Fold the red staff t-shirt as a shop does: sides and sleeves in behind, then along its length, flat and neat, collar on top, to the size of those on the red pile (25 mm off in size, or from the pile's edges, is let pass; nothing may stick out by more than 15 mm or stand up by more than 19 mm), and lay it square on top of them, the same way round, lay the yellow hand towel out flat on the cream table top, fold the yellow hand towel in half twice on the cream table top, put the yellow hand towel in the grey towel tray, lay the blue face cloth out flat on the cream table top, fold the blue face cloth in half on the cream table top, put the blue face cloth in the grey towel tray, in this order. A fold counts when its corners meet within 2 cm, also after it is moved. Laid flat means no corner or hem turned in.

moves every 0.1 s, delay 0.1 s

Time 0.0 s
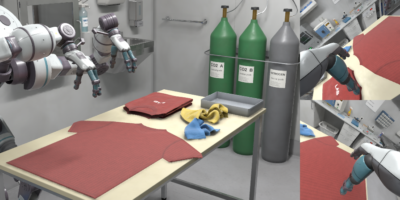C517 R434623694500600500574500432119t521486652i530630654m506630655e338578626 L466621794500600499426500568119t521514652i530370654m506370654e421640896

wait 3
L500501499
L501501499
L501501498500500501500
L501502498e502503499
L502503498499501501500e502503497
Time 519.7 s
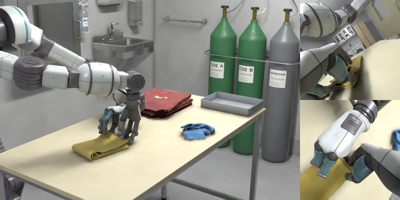C517 R473678699466577445540564566035t521530653i530585655m506585654e382600672 L454678709467577446540564566035t521471653i530415655m506415655e418636840

R507490506504500497500 L506494510
R507490506505500496500 L507494511
R506489504506500496500 L508493511e502492505
R505488502507500496500 L507493510e502492505
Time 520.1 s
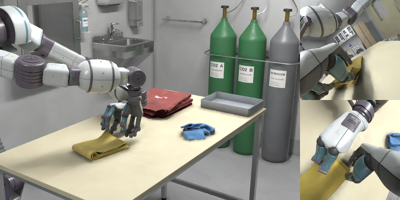C517 R476674702469581450542559569035t521530653i530585655m506585654e382599672 L456675714467577446540564566034t521469653i530415655m506415655e418635842

R504486497508501495500 L506492509501500499500e502491506
R503486493508502494500 L505492508503499499500e503489508
R504484488509504493500e489497468 L505489508506499497500
R505483486511505493500e488493466 L504487508508498495500
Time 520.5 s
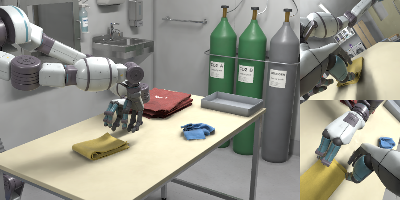C517 R478668702475588459547548574035t521530653i530585655m506585654e379598663 L459672718468578447540562567034t521469653i530415655m506415655e419630845

R505481484511505492500e487491465 L504486507509498495500
R504483483511506492500e485496467 L503488507510498495500
R505483484510506493500e486496471 L504488505509498494500
R504486486509505494500e487498476 L503491504509498495500
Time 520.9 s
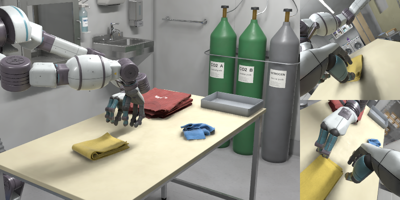C517 R481661696483595475558530576035t521530653i530585655m506585654e373595649 L461667722475587457542549576034t521469653i530415655m506415655e422621850

R503491490507504496500 L502494503507498496500
R502493493505502497500 L502494502504499497500
R501499497
R501500499 L500499501
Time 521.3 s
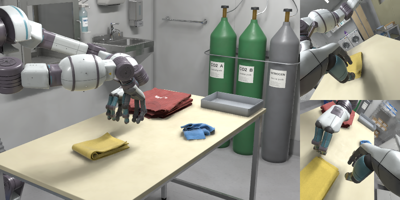C517 R482656692488598486564518575035t521530653i530585655m506585654e369595641 L462664723482592466543538582034t521469653i530415655m506415655e423616852

L500500501
hold
R500500500500501500500
R499501498 L498500499501501499500
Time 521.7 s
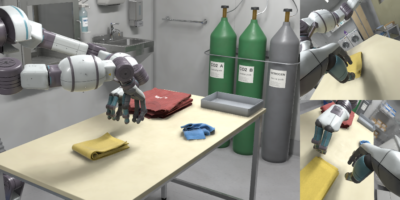C517 R483656692489598487564518575035t521530653i530585655m506585654e369596641 L462664724482592466543538582034t521469653i530415655m506415655e423616852

R498502496501501499500 L495501499503502499500
R496504494502501498500 L491502499504504497500
R494506491502501498500 L488502498505505496500
R492509488503502498500 L486502498507506495500
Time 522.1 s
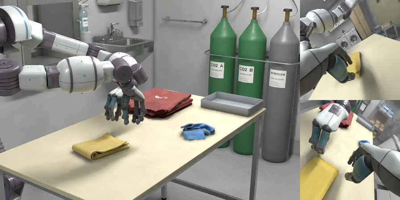C517 R482657691490599488565516574035t521530653i530585655m506585654e367597639 L460664724484594470547534581034t521469653i530415655m506415655e424615851

R491510487503503497500 L483503498508508494500
R491512485503503496500 L482504498509508494500
R491512485504502496500 L481504497509508494500
R490514486504502497500e482512483 L481505497508509494500
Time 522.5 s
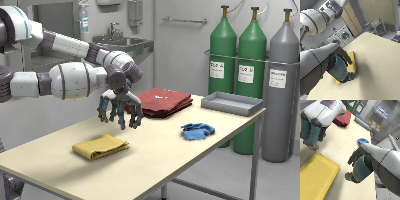C517 R479661685494600492568510572035t521530653i530585655m506585654e361602631 L454666723489598482557521579034t521469653i530415655m506415655e426614849

R491514486503502497500 L481506497508508494500
R492514487503502497500 L483506496507507495500
R493514488503502498500 L485507496506506496500
R494513491502501498500 L489507497505504497500
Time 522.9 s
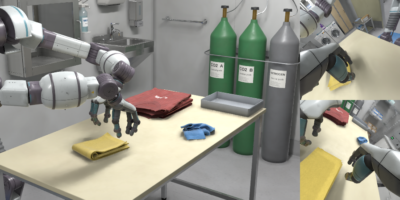C517 R475667679498600498571503571035t521530653i530585655m506585654e353607625 L446669722497600495568506573034t521469653i530415655m506415655e428614845

R495515493501501499500 L491507497503503498500
R497514496 L494509496
R497515498 L497512497
R497518498 L499515497
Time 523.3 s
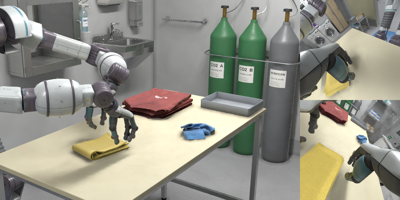C517 R473673676500600500572500569035t521530653i530585655m506585654e349612623 L442672721500600500571500570034t521469653i530415655m506415655e429616842

R497519498 L500516496
R498518499e498506501 L499516496
R498516499e498504501 L499515497501500500500e501503495
R498511499 L500512498
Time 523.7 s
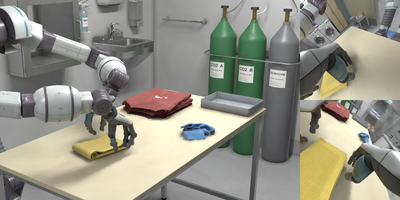C517 R472682676500600500572500569035t521530653i530585655m506585654e348616624 L441680719500600500571500570034t521469653i530415655m506415655e429620840

R499507500 L501507498
R499504500 L499504500
hold
L500500500
